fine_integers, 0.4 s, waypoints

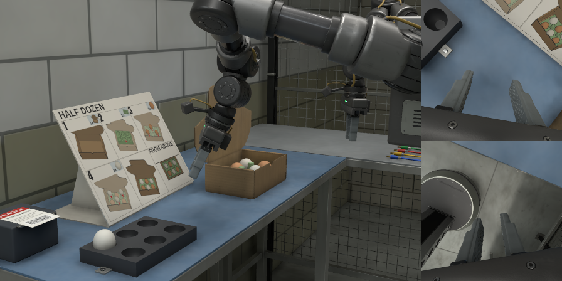R 375 -253 980, 3 2 -100, 63 -78 0, 25. L 549 307 969, 35 25 -90, 57 -82 0, 53. Base. Camera -229 1340 1308, 57 -80 -20, -82 -58 0
37510,-25298,98024,-29524,-10483,-529,2487,54871,30709,96877,-28048,-8823,-6363,5267,0,0,0

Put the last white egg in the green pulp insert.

37500,-25314,98041,-29529,-10485,-531,2487,54627,45930,96412,-26229,-12160,-6053,5267,1,-1,-3
